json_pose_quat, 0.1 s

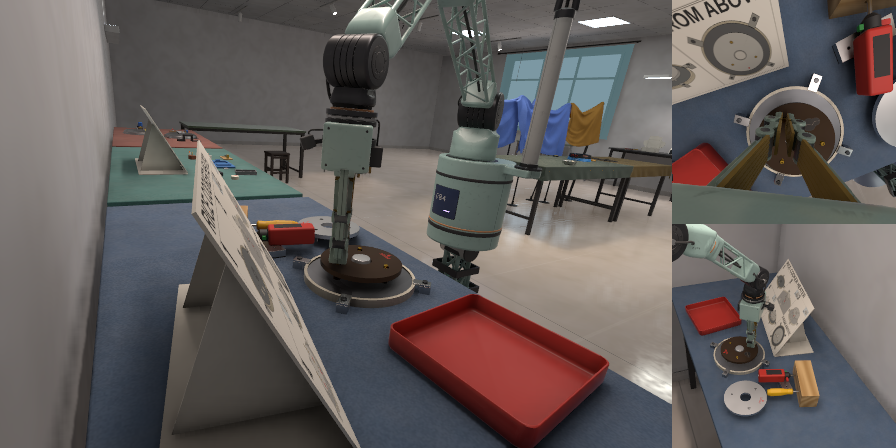R 869 439 71, 0 0 -100, -57 -82 0, 7. Camera 1217 1007 336, -49 -82 -30, -87 49 8
{"arm": {"position": [0.869, 0.439, 0.071], "rotation": [0.001, -0.953, 0.301, -0.001], "gripper": 0.007}}

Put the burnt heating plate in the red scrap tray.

{"arm": {"position": [0.869, 0.440, 0.071], "rotation": [0.001, -0.991, 0.136, -0.001], "gripper": 0.000}}
